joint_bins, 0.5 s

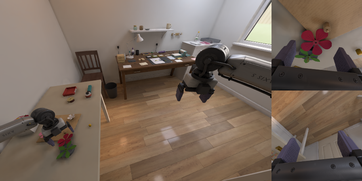R joints 119 36 -103 87 -67 96 -131, 555 -207 339, 0 0 -100, 0 -100 0, 94. L joints 97 74 -114 96 -78 77 -108, 454 472 54, -12 -16 -98, 81 -59 0, 94. Torso joints 374. Base. Camera 245 8 614, 77 7 -63, 9 -100 0

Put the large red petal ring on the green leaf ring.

128 128 128 128 128 128 128 255 118 126 126 128 124 115 127 255 128 128 128 128
